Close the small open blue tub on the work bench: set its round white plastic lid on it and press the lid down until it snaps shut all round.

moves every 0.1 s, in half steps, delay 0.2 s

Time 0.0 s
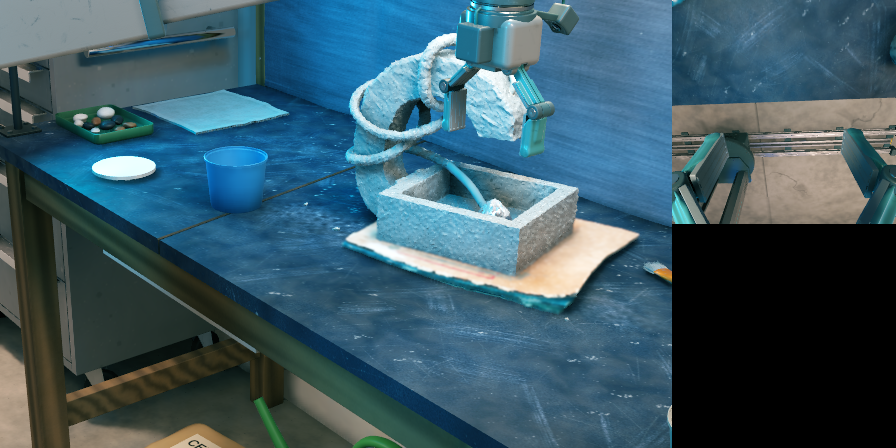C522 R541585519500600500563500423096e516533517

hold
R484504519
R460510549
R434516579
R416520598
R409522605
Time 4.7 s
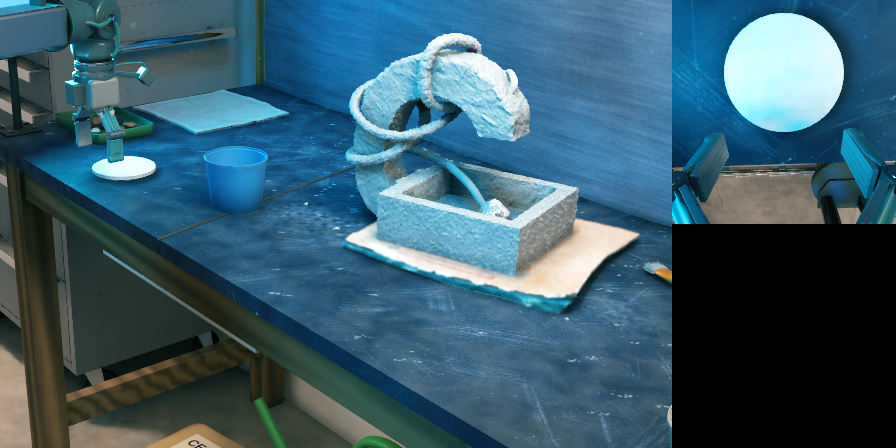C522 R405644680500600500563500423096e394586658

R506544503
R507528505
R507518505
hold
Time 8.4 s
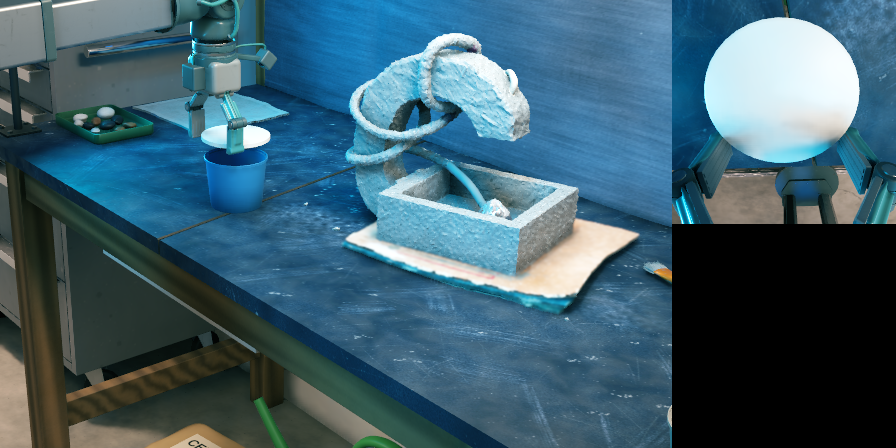C522 R456629645500600500563500423090e440572627

R500528500
R500520500
R500512500
hold
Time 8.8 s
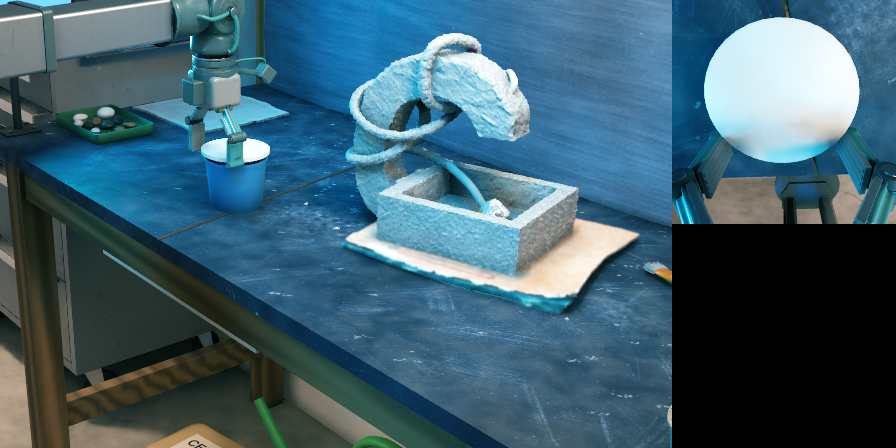C522 R456634645500600500563500423090e440577627

hold
hold
R500500500500500500510
hold
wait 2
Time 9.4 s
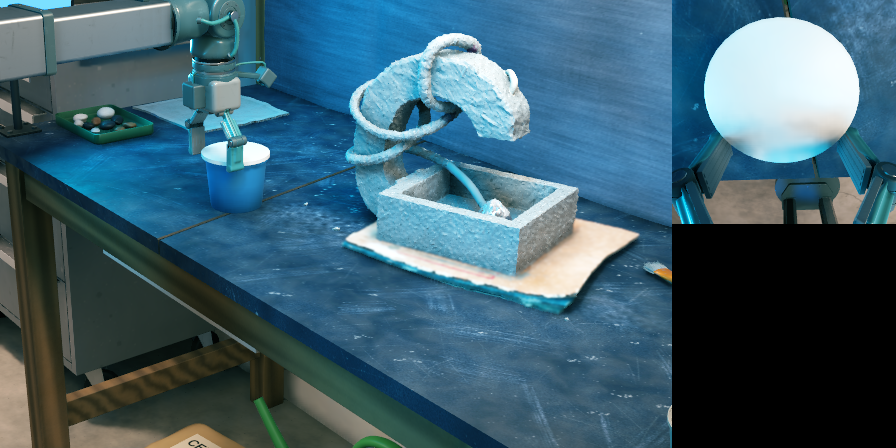C522 R456634645500600500563500423090e440577627

hold
hold
R498492498
R495474495
R494460497
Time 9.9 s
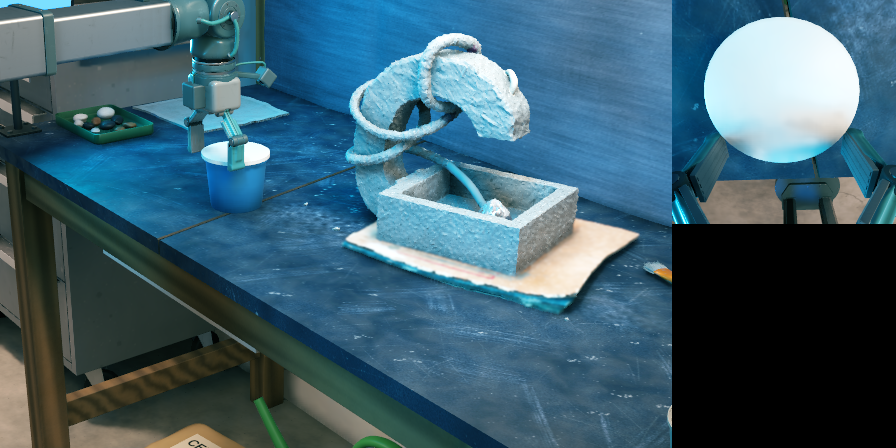C522 R456634645500600500563500423096e440577627

R502454502
R516460513500500500460
R532470526500500500460
R541484532500500500460
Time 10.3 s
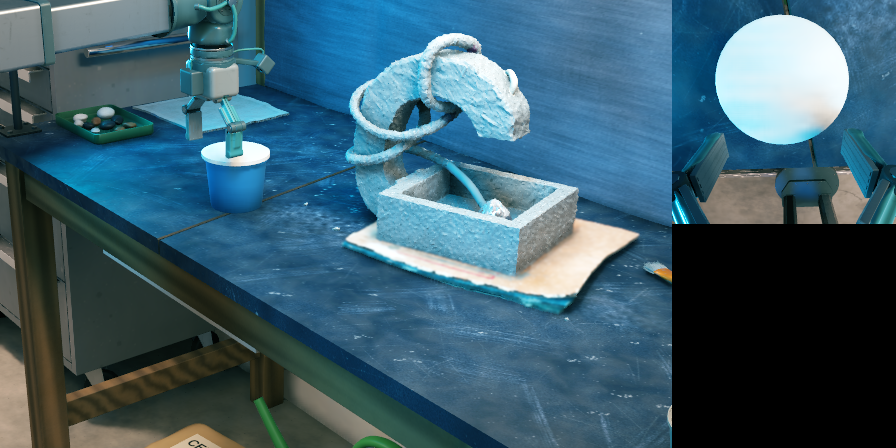C522 R456627645500600500563500423096e440571627

R539498532
R530504524500500500460
R518504514500500500460
R507502505500500500460
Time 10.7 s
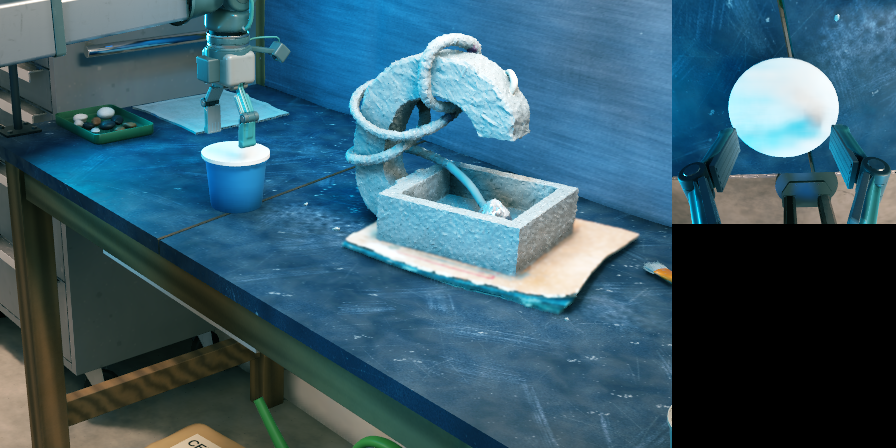C522 R463626650500600500563500423066e446569632

R502500500500500500460
R500500500500500500463
hold
hold
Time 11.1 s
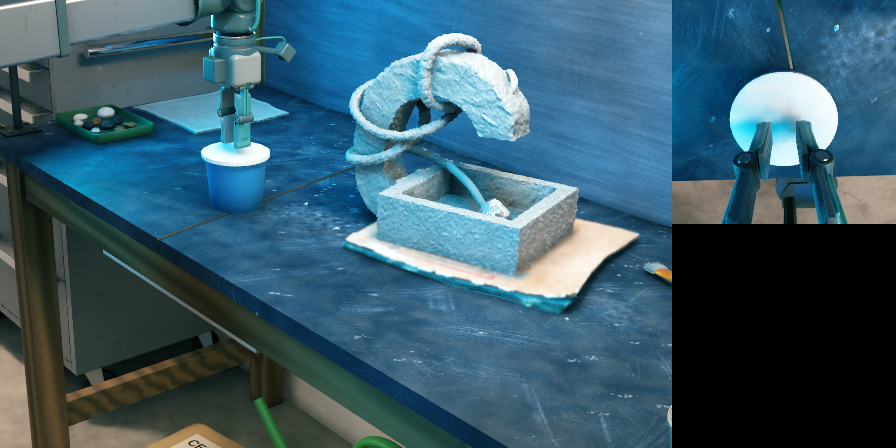C522 R464626651500600500563500423007e447570633

hold
R500512500
R500522500
R500528500
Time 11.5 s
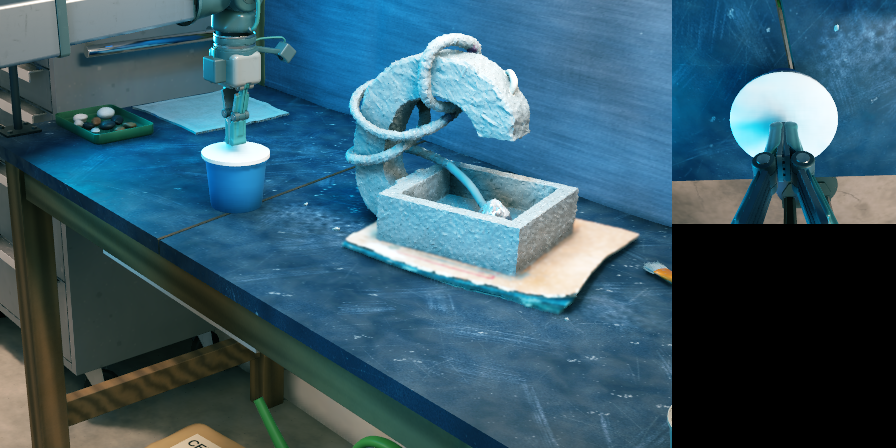C522 R464626651500600500563500423000e447570633

R500526500
R500522500
R500530500
R500536500
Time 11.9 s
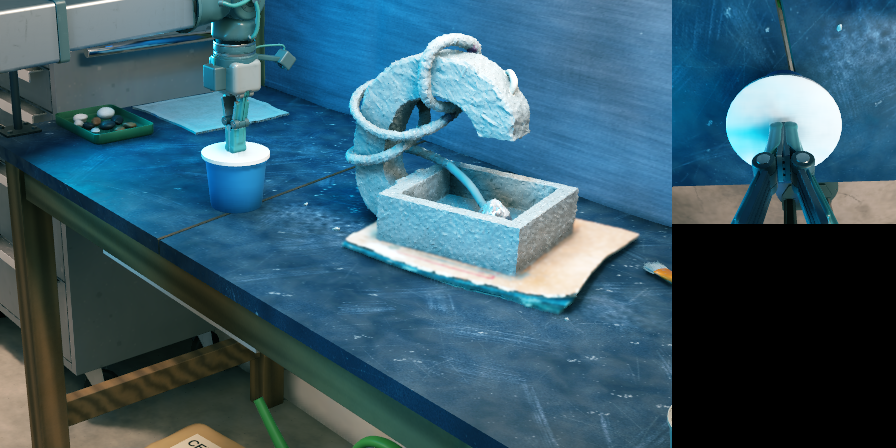C522 R464629651500600500563500423000e447572633

R500538500
R500540500
hold
hold
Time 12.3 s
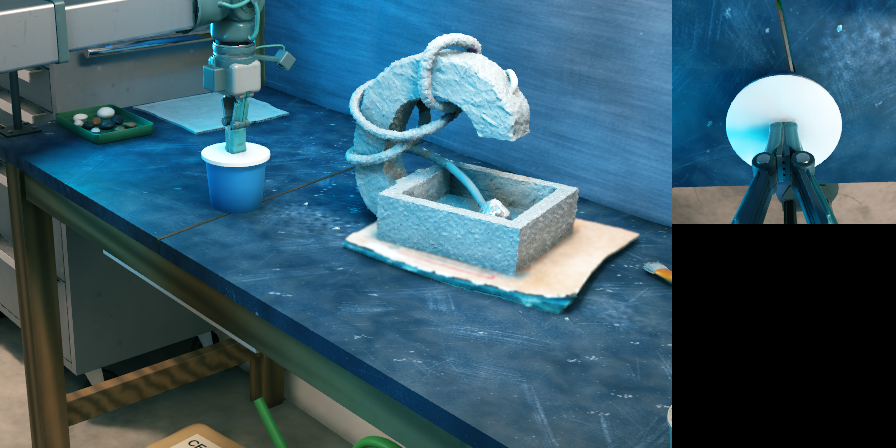C522 R464629651500600500563500423000e447573633

R500508500
R498474500
R494440497
R489410492500500500540
R479400482500500500540
